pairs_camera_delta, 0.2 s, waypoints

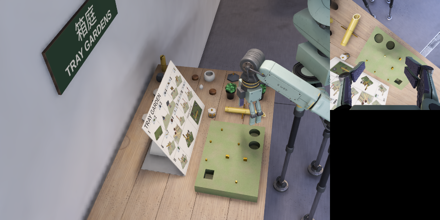R 323 9 1417, 10 71 69, 33 63 -70, 97. Base. Camera 2091, -10 -71 -69

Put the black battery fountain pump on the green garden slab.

grip=-35 | base forward=+0 left=+0 turn_left=+0.0
